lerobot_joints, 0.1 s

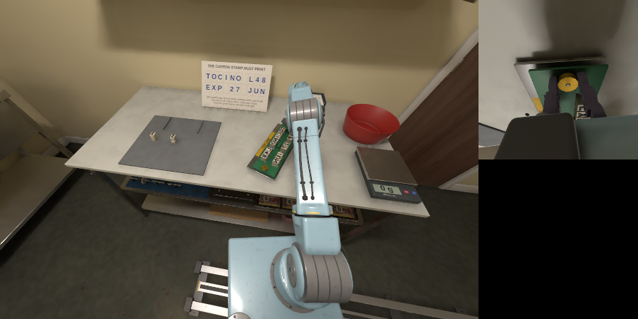R joints 3 64 -19 51 -4 79 -16, 742 -118 842, 1 0 -100, -43 -90 -1, 27. Torso joints 467. Base. Camera 17 182 1449, 63 -2 -78, -4 -100 0
{"j1.pos": 2.5, "j2.pos": 63.9, "j3.pos": -19.2, "j4.pos": 51.1, "j5.pos": -3.5, "j6.pos": 79.3, "j7.pos": -15.8, "grip.pos": 37, "t1.pos": 467.4, "forward.pos": 0.0, "left.pos": 0.0, "turn_left.pos": 0.0}

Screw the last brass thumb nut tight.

{"j1.pos": 0.6, "j2.pos": 65.9, "j3.pos": -26.2, "j4.pos": 48.9, "j5.pos": 1.9, "j6.pos": 82.5, "j7.pos": 7.7, "grip.pos": 29, "t1.pos": 468.4, "forward.pos": 0.0, "left.pos": -0.1, "turn_left.pos": 0.0}
